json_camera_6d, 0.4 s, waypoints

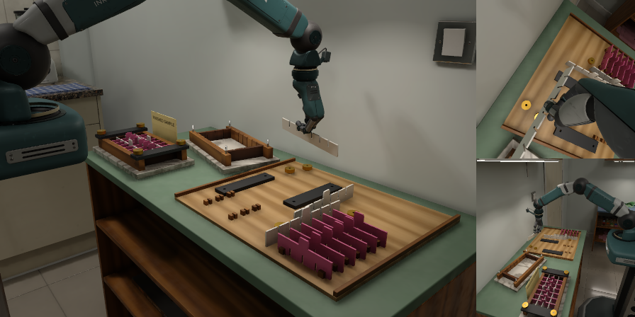R 168 -84 1104, -23 57 79, 36 80 -48, 0, tips 35 59 115, 19 44 118, 5 40 110. Base. Camera 1254, -1 -94 -33
{"arm": {"position": [0.168, -0.084, 1.104], "rotation": [0.905, -0.172, 0.390, 0.358, 0.802, -0.478], "gripper": 0.000, "thumb": [0.035, 0.059, 0.115], "index": [0.019, 0.044, 0.118], "middle": [0.005, 0.040, 0.110]}, "base": [0.000, 0.000, 0.000]}

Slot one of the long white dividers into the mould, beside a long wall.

{"arm": {"position": [0.093, -0.115, 1.193], "rotation": [0.918, -0.086, 0.387, 0.294, 0.803, -0.519], "gripper": 0.000, "thumb": [0.031, 0.064, 0.112], "index": [0.020, 0.041, 0.116], "middle": [0.005, 0.040, 0.110]}, "base": [0.000, 0.000, 0.000]}
